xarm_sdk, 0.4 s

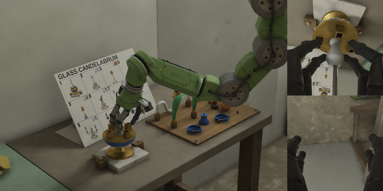R 390 -424 975, 0 0 -100, 6 100 0, 126, tips 18 -74 147, 18 74 147, -18 74 147, -18 -74 147. L 457 473 931, 36 5 -93, -16 99 0, 52, tips 18 34 147, 18 -34 146, -18 -24 149, -18 24 149. Base. Camera -709 1431 1692, 68 -62 -40, -68 -73 -3
right.set_servo_cartesian([389.7, -423.6, 975.1, 179.8, -0.1, 176.8])
right.set_gripper_position(850)
right.move_thumb(18.4, -73.8, 146.7)
right.move_index(18.4, 73.7, 146.7)
right.move_middle(-18.4, 73.7, 146.7)
right.move_ring(-18.4, -73.7, 146.7)
left.set_servo_cartesian([456.5, 472.7, 930.5, -179.7, 21.3, -170.6])
left.set_gripper_position(349)
left.move_thumb(18.4, 33.9, 146.7)
left.move_index(18.4, -33.8, 146.3)
left.move_middle(-18.4, -24.0, 149.3)
left.move_ring(-18.4, 23.9, 149.3)
base.move(0.0, 0.0, 0.0)

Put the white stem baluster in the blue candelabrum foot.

right.set_servo_cartesian([389.6, -423.7, 975.1, 179.7, -0.1, 176.8])
right.move_index(18.4, 73.6, 146.7)
right.move_middle(-18.4, 73.6, 146.7)
left.set_servo_cartesian([455.9, 472.3, 930.5, -179.8, 21.4, -170.6])
left.set_gripper_position(394)
left.move_thumb(18.4, 36.5, 146.8)
left.move_index(18.4, -36.4, 146.3)
left.move_middle(-18.4, -27.8, 148.8)
left.move_ring(-18.4, 28.3, 148.8)
base.move(0.0, -0.1, 0.0)
